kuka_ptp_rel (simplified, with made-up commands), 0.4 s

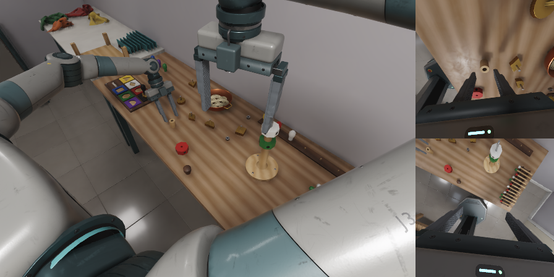R joints 129 42 -96 123 -55 92 -101, 428 -179 499, 0 0 -100, 0 -100 0, 128. L joints 77 37 -101 57 115 -69 84, 703 302 68, -11 -36 -93, 95 -31 0, 53. Torso joints 762. Base. Camera 113 -325 803, 56 39 -74, 52 -85 -5

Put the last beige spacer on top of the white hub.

L: PTP_REL {A1 -3.18, A2 -2.28, A3 0.76, A4 -4.84, A5 0.01, A6 1.04, A7 -3.03}
